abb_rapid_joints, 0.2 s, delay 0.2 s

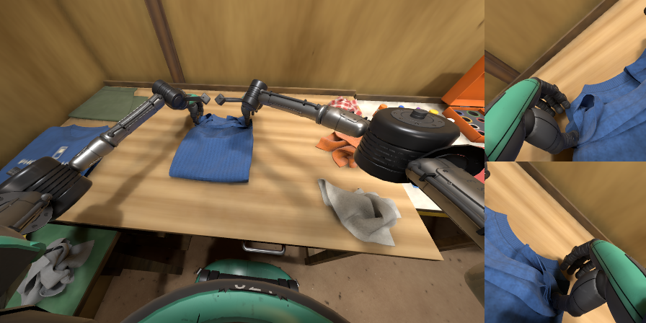R joints 84 5 -92 56 43 -52 60, 681 50 850, 13 1 -99, 98 14 13, 38, tips 15 20 124, 21 73 125, 4 73 125, -13 73 122, -27 76 109. L joints 55 39 -47 80 35 -57 31, 670 253 849, 12 1 -99, -99 1 -12, 37, tips 15 -21 125, 21 -73 125, 4 -73 125, -13 -74 122, -27 -76 109. Torso joints 239. Base. Head 6 46. Camera 135 8 1282, 59 7 -80, 10 -99 -1
T_ROB_R: MoveAbsJ [84.5,4.9,-91.8,55.6,42.9,-52.0,59.8], vmax, fine, tool0;
T_ROB_R: g_MoveTo 37.7;
T_ROB_R: Set_thumb [15.1,20.4,124.3];
T_ROB_R: Set_index [21.1,72.9,125.1];
T_ROB_R: Set_middle [4.1,73.3,125.3];
T_ROB_R: Set_ring [-12.6,73.4,121.5];
T_ROB_R: Set_little [-27.4,75.8,108.9];
T_ROB_L: MoveAbsJ [55.5,39.4,-46.7,79.7,35.4,-57.2,31.0], vmax, fine, tool0;
T_ROB_L: g_MoveTo 37.3;
T_ROB_L: Set_thumb [15.3,-21.0,124.7];
T_ROB_L: Set_index [20.8,-73.4,125.3];
T_ROB_L: Set_middle [3.7,-73.2,125.1];
T_ROB_L: Set_ring [-12.6,-74.0,121.8];
T_ROB_L: Set_little [-27.3,-75.8,109.4];
Set_torso [238.8];
Set_base [0.0,0.0,0.0];
Set_head [5.8,45.8];

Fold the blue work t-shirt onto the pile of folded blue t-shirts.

T_ROB_R: MoveAbsJ [84.0,1.0,-91.2,47.6,43.3,-48.6,56.7], vmax, fine, tool0;
T_ROB_R: g_MoveTo 37.4;
T_ROB_R: Set_thumb [15.5,20.3,124.3];
T_ROB_R: Set_index [21.1,72.8,125.1];
T_ROB_R: Set_middle [4.0,74.2,124.8];
T_ROB_R: Set_ring [-12.7,73.5,121.5];
T_ROB_R: Set_little [-27.3,75.9,108.8];
T_ROB_L: MoveAbsJ [57.4,36.3,-47.1,74.2,34.7,-54.9,29.2], vmax, fine, tool0;
T_ROB_L: g_MoveTo 36.2;
T_ROB_L: Set_thumb [15.3,-22.0,123.7];
T_ROB_L: Set_index [20.8,-73.8,125.6];
T_ROB_L: Set_middle [3.7,-73.4,125.2];
T_ROB_L: Set_ring [-12.6,-74.1,121.7];
T_ROB_L: Set_little [-27.2,-76.0,109.4];
Set_base [0.1,0.0,0.0];
